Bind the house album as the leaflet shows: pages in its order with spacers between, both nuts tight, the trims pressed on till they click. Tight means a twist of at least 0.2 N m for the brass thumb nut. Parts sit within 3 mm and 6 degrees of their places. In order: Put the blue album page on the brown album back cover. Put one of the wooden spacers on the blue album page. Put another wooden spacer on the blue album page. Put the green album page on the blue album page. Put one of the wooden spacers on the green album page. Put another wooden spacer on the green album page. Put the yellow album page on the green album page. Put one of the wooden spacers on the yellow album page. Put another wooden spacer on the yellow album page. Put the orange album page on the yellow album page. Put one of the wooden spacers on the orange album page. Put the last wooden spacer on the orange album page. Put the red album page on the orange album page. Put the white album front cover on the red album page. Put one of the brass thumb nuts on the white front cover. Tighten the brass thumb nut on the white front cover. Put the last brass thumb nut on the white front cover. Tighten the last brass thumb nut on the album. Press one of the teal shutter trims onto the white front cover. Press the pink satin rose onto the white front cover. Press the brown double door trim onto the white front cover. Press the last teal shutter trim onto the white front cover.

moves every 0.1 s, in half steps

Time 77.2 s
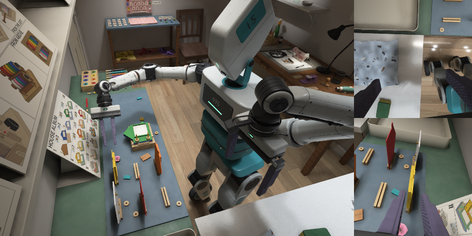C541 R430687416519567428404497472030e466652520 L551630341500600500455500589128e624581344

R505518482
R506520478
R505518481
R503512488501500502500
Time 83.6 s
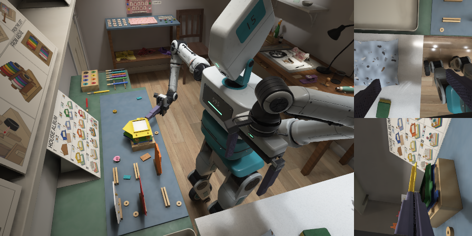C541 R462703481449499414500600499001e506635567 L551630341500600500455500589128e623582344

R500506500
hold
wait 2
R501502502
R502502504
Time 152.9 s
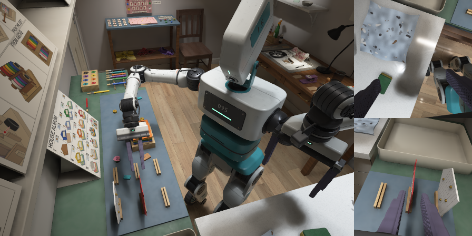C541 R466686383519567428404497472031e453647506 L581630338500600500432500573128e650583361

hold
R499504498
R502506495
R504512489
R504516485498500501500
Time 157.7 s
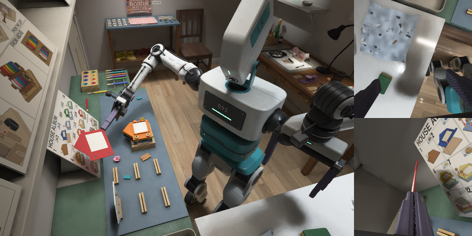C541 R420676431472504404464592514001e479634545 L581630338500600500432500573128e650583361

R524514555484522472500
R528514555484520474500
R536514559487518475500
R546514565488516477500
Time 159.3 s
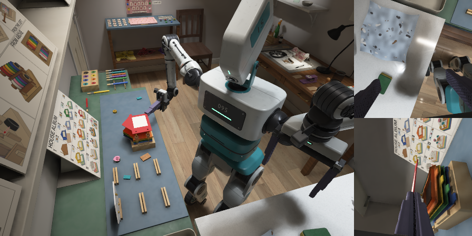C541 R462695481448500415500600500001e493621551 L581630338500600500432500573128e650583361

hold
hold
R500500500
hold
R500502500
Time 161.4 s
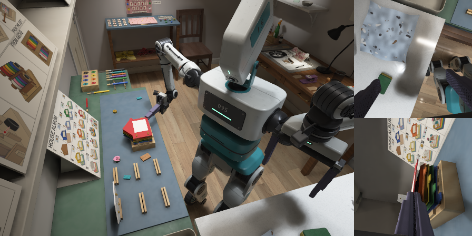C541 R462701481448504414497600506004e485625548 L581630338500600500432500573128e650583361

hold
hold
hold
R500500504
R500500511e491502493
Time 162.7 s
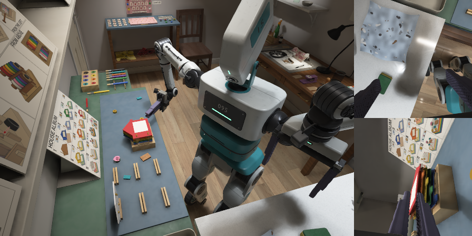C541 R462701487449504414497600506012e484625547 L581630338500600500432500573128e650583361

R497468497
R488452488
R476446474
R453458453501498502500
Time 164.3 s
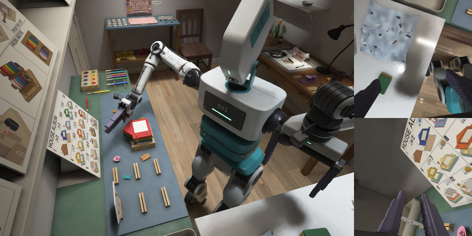C541 R420682434465504406474595514030e478631544 L581630338500600500432500573128e650583361

R489496433514478527500
R495500437514480527500
R500502444516480526500
R507502451515478524500
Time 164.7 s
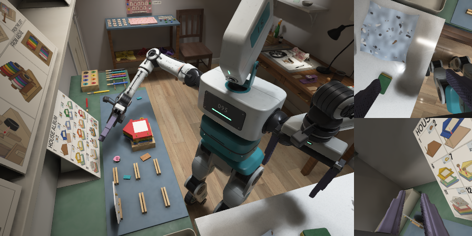C541 R419682420480509402452586518030e472639539 L581630338500600500432500573128e650583361

R512502458513478525500
R516504461514478527500
R518504462516478526500
R520502461516478526500
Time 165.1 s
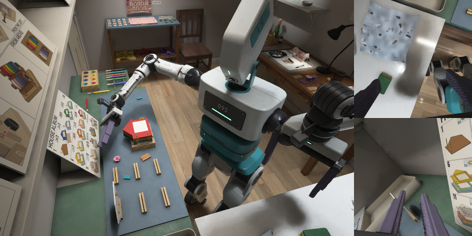C541 R422682411494517402433573517030e468645534 L581630338500600500432500573128e650583361

R520502461514478527500
R522504460514478527500
R520504461516478526500
R520504461516478526500
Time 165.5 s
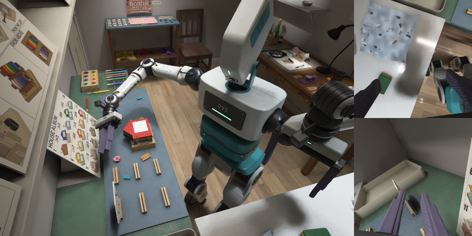C541 R427683402506528404418556511030e463649528 L581630338500600500432500573128e650583361

R520502461514478527500
R519504463514478527500
R519502463516478526500
R518502462516480526500
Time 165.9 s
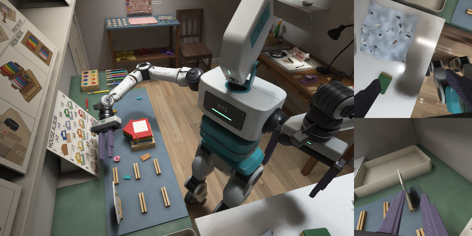C541 R431683393515540410407537501030e458650519 L581630338500600500432500573128e650583361

R520502461514478527500
R520504461514478527500e479490452
R518502462516478526500e480486448
R520502461516478526500e480488443
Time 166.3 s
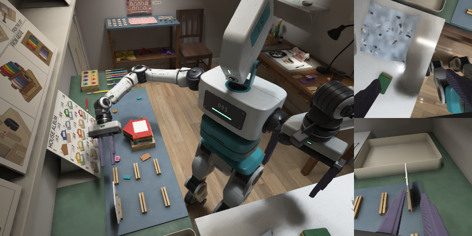C541 R435684384520554418402518487030e454648508 L581630338500600500432500573128e650582361

R520504461513480525500e483488444
R517506464512482523500e487488449
R514508472511484519500e489488455
R510510483507488512500
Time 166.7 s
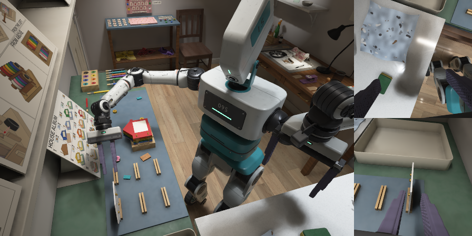C541 R439685377522565427403503474030e450646496 L581630338500600500432500573128e650583361

R505508491503494507500
R503504497
hold
hold
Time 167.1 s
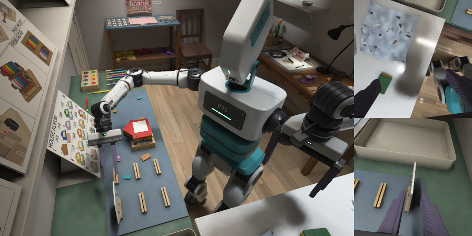C541 R440686375521566428404500471030e450645495 L581630338500600500432500573128e650583361

hold
R501504497
R501506493
R503512488
R506516484502500499500
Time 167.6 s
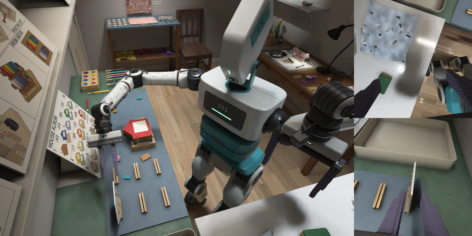C541 R440688374521566428404500471030e450646493 L581630338500600500432500573128e650583361

R508518483
R506516484
R505512487
R503508492
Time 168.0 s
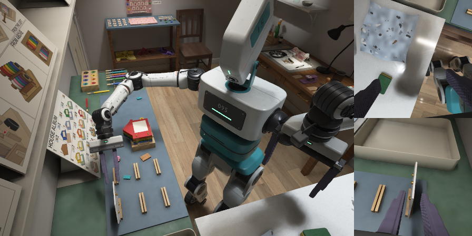C541 R442691370522567429404501471030e450647490 L581630338500600500432500573128e650583361

hold
hold
hold
R500500500500500500470
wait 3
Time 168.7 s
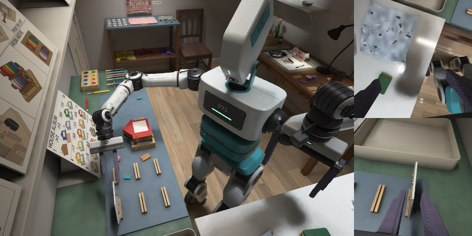C541 R442692370522567429404501471029e450648490 L581630338500600500432500573128e650583361

hold
hold
hold
hold
R500494500
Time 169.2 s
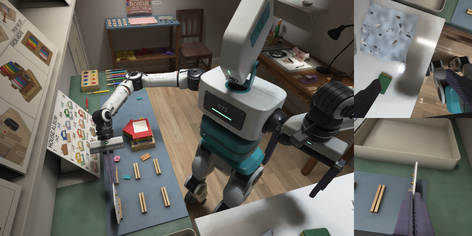C541 R442692370522567429404501471003e450648490 L581630338500600500432500573128e650583361

R500484500
R499470503
R497456508498502496500
R492456523494508492500
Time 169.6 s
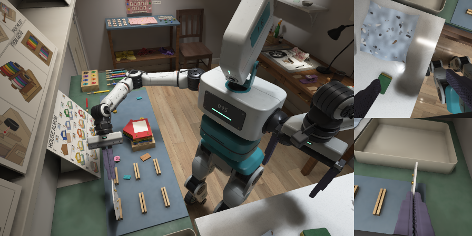C541 R442684371522566428404502473003e450645491 L581630338500600500432500573128e650583361

R488470542491512484500
R483482557488516477500
R478494566486520473500
R477500569486522473500
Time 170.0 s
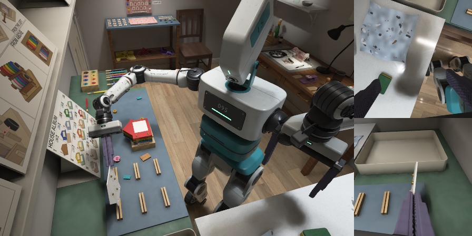C541 R437681385521555419403517486003e453647505 L581630338500600500432500573128e650583361

R478502566484520474500
R479504563484520474500
R477504562486520473500
R475502559486520473500
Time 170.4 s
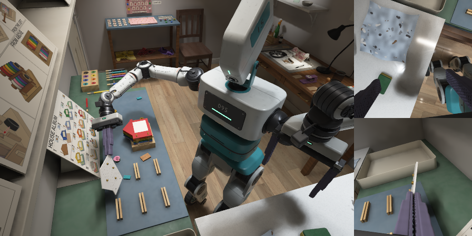C541 R432682399517542411407536498003e459648521 L581630338500600500432500573128e650583361

R475500554486520473500
R476500552486522473500
R475500548486522473500
R473502544486520473500
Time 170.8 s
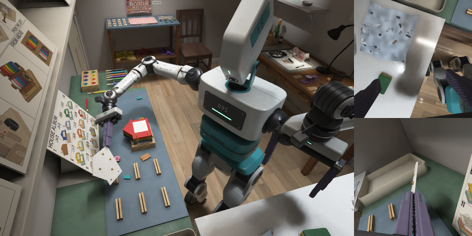C541 R427682410509529405417555508003e465646531 L581630338500600500432500573128e650583361

R472500540484520474500
R471498534484522474500
R471498530486522473500
R472498527486522473500
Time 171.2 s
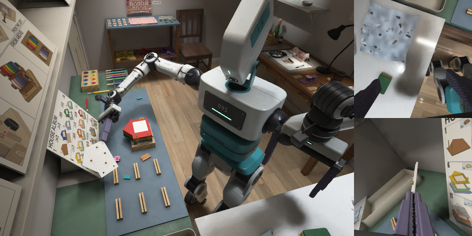C541 R420682418498517402432572514003e469643535 L581630338500600500432500573128e650583361

R471498523486522473500
R474498520486520473500
R479498522484520474500
R488496529484522474500
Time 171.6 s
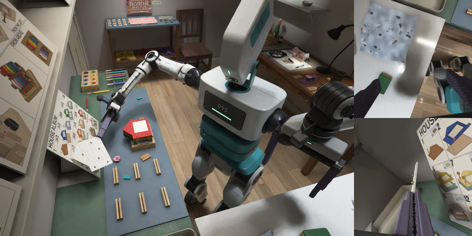C541 R415681423484508402450585515003e471641537 L581630338500600500432500573128e650583361

R499494538486522473500
R511494545486522473500
R521494550484520474500e532464528
R527494554484520474500e536466528
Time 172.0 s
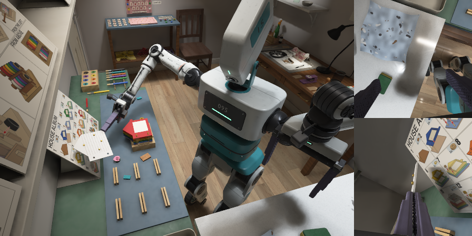C541 R418680433469503405471595512003e476634543 L581630338500600500432500573128e650583361

R531492556484520474500
R539498561484520474500
R550502566488516477500
R561506570491512484500
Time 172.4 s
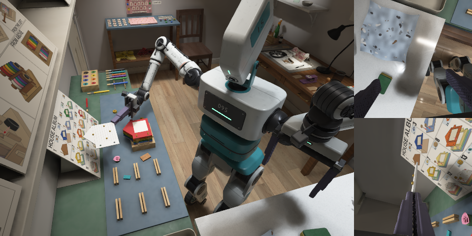C541 R428680448456501410491599505003e485624548 L581630338500600500432500573128e650583361

R568508571493508490500
R572512571495504493500
R575514572496502495500
R577514572496502495500
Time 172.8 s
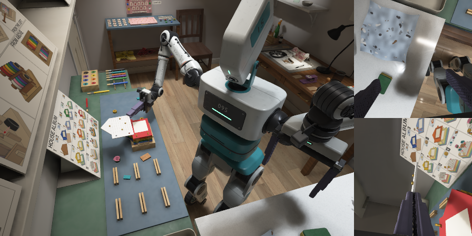C541 R444683464451500413496600502003e492615549 L581630338500600500432500573128e650583361

R578514571496500495500
R573518569497500497500
R565528561498500496500
R549540544498500496500
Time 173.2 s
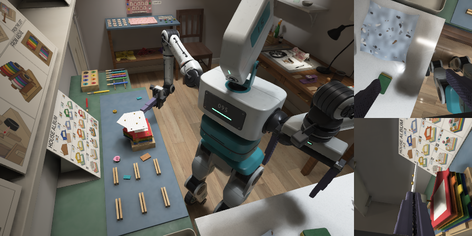C541 R459688479449501414500600501003e493612549 L581630338500600500432500573128e650583361

R530550524
R515544509
R505528502
R502512499
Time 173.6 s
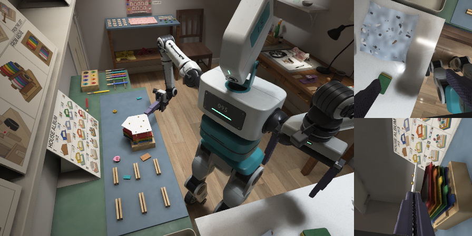C541 R461696481449500414500600500003e488621548 L581630338500600500432500573128e650583361

hold
hold
hold
R502504499498500501500
R502510499
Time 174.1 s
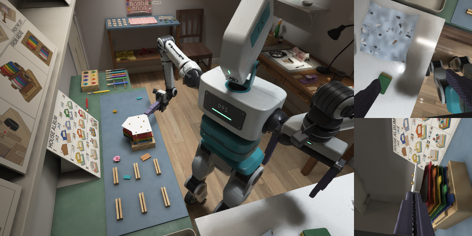C541 R462696481449500414500600500003e487622548 L581630338500600500432500573128e650583361

R500516500
R500518500501502502500e482520493
R502512499508502503500e488504492
R500504500512500503500e506482499
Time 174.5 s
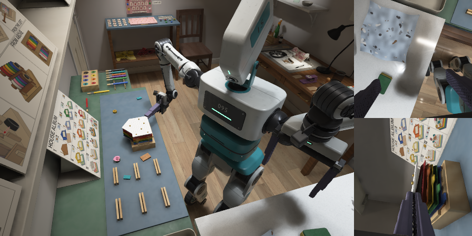C541 R462700481448501414499600502003e484625547 L581630338500600500432500573128e650583361

R500498500513500505500
R502494499511500504500
R500496500507500501500
hold
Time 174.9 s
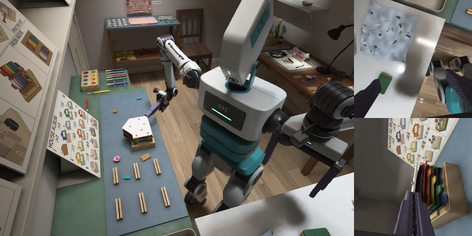C541 R462699481448507415496599511003e487620548 L581630338500600500432500573128e650583361

hold
R500500500500500500510
R500500500500500500509
hold
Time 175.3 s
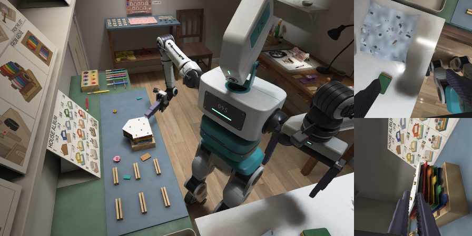C541 R462699481449507415496599511012e487620548 L581630338500600500432500573128e650583361

hold
hold
R500502504
R500502511
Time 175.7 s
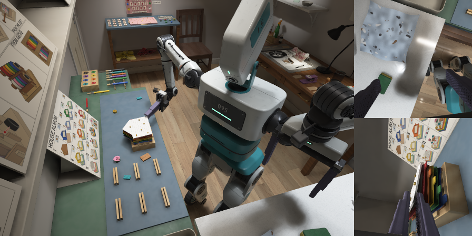C541 R462699482449507414496599511011e487620548 L581630338500600500432500573128e650583361

R502500519
R502500525
R501500522501500502500
R499500513
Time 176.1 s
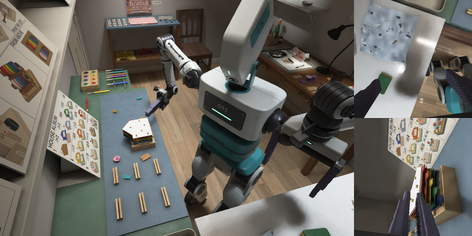C541 R462699486449507415495599511012e487620548 L581630338500600500432500573128e650583361

hold
hold
hold
R500484500500500500528
R497468497
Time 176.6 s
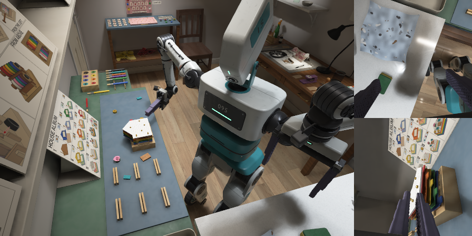C541 R462698486449507415495599511012e488618548 L581630338500600500432500573128e650583361

R484458487502498499500
R467456475503498501500
R448470459503496503500
R429488446503494503500
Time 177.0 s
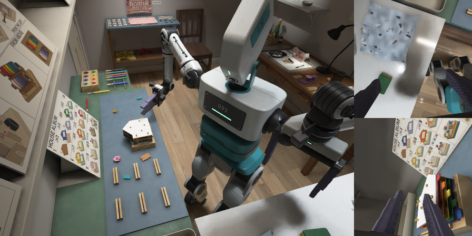C541 R455689481450508414494599513040e493609547 L581630338500600500432500573128e650583361

R417498440503496503500
R415500439503496503500
R417500438503496503500
R417502438506496504500
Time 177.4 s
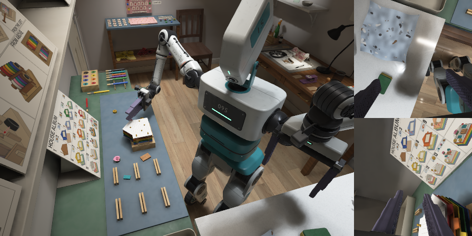C541 R437689467454509412492599515040e489614547 L581630338500600500432500573128e650583361

R418504446507494506500
R421506458509490507500
R430512480515484509500
R440518502518480512500
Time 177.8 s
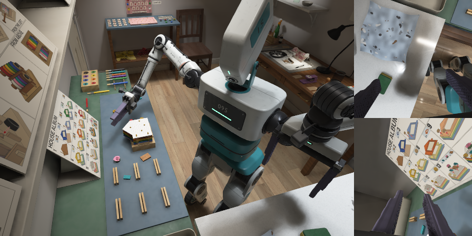C541 R420690458462514409484596521040e483621545 L581630338500600500432500573128e650583361

R451520519519478514500
R462520529522476515500
R470522537522476515500
R474522542522476515500
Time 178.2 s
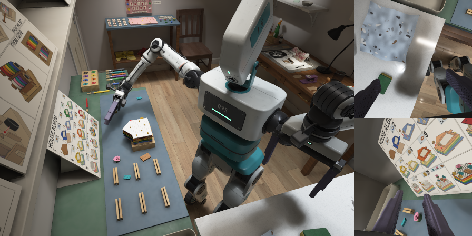C541 R411695464477525406469590531040e478626543 L581630338500600500432500573128e650583361

R480520544522476515500
R482518545522474515500
R483520542522474515500
R483520542522476515500
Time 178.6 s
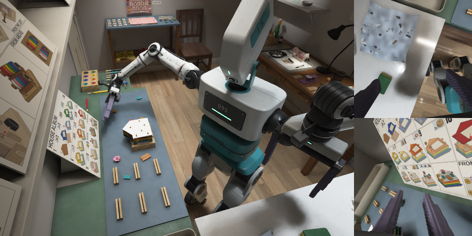C541 R407699474492539408452579538040e475632541 L581630338500600500432500573128e650583361

R485518541522476517500
R487516540522474517500
R487516540522474515500
R489516540522476515500
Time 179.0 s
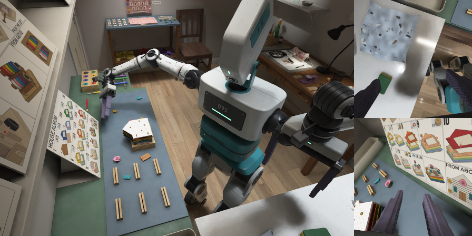C541 R403703483504553415436566539040e471640538 L581630338500600500432500573128e650583361

R491516539522476515500
R492516538522474515500
R494516537522474515500
R495514535522474515500
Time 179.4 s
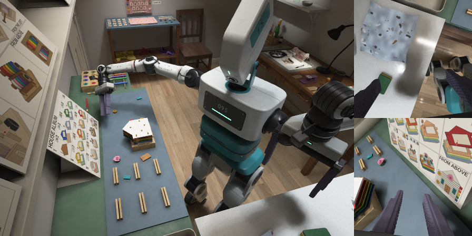C541 R402706492512567426422552534040e467648533 L581630338500600500432500573128e650583361

R497512534523474514500
R497512534523474514500
R500512535522474517500
R502512534522474517500
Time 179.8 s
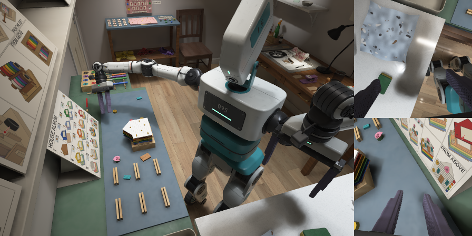C541 R401709499517579442411537525040e464648529 L581630338500600500432500573128e650583361

R502510534522474515500
R502508530522474515500
R504508529522474515500
R505508531522476515500
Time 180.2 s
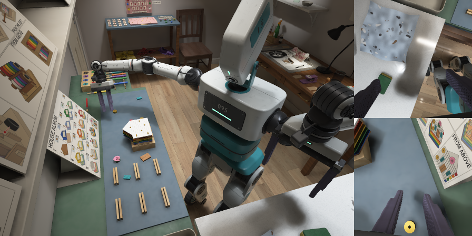C541 R402711506517590459403523511040e465646531 L581630338500600500432500573128e650583361

R506506530522476515500
R508506529522474515500
R507506527522474515500
R509506527522474515500
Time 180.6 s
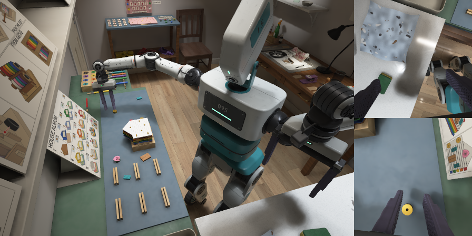C541 R403712513512597478401511495040e469641536 L581630338500600500432500573128e650583361

R510508528520474515500
R510510528519476514500
R510514524518478512500
R508520518516480511500
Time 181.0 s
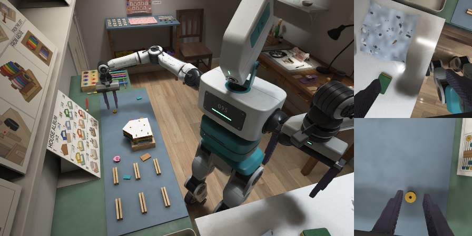C541 R405714519504600495403503477040e474634541 L581630338500600500432500573128e650583361

R504518514510488509500
R501514506506494504500
R501508502
hold
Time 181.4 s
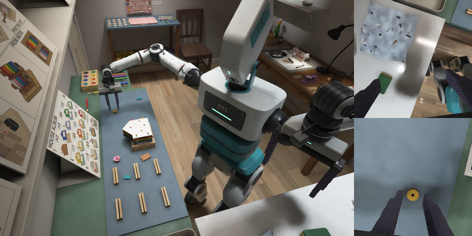C541 R406718520500600501404501471040e475633542 L581630338500600500432500573128e650583361

hold
hold
R500506500
R500514500
R501524502
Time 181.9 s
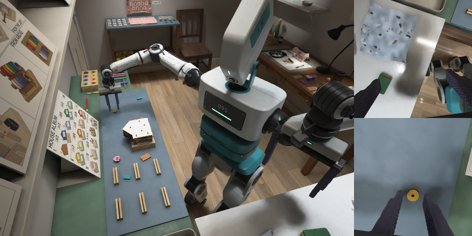C541 R406719520500600500404501471040e475633542 L581630338500600500432500573128e650583361

R499528503498502501500
R498524501
R500516500
R500508500
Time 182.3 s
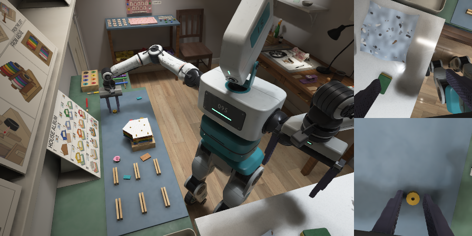C541 R406724521500600500404500472040e475634541 L581630338500600500432500573128e650583361

hold
hold
R500500500500500500460
hold
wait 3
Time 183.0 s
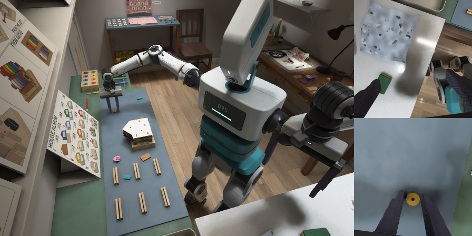C541 R406725521500600500404500472025e474634541 L581630338500600500432500573128e650583361

hold
R500498500
R502492495500498500500
R503482486500496500500
